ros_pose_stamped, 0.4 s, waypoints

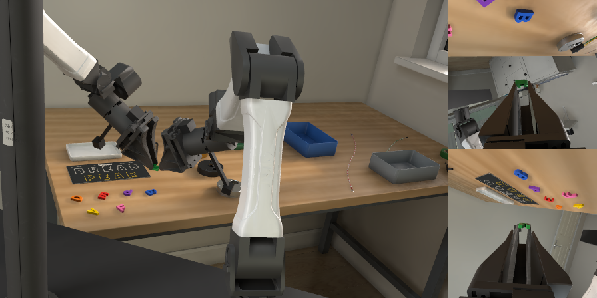R 440 -24 109, 22 87 -44, -97 14 -22, 26. L 445 15 100, 1 -82 -57, 96 -15 24, 17. Camera -518 -340 601, 90 18 -40, 25 -96 13
right_pose: {position: {x: 0.4404, y: -0.0240, z: 0.1092}, orientation: {x: -0.597, y: 0.601, z: 0.273, w: 0.456}}
right_gripper: {position: 0.0264}
left_pose: {position: {x: 0.4451, y: 0.0153, z: 0.0999}, orientation: {x: 0.707, y: 0.534, z: -0.274, w: 0.374}}
left_gripper: {position: 0.0165}

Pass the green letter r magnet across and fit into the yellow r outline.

right_pose: {position: {x: 0.4417, y: -0.0099, z: 0.1006}, orientation: {x: -0.597, y: 0.591, z: 0.287, w: 0.460}}
left_pose: {position: {x: 0.4451, y: 0.0153, z: 0.1000}, orientation: {x: 0.706, y: 0.535, z: -0.274, w: 0.373}}
left_gripper: {position: 0.0153}
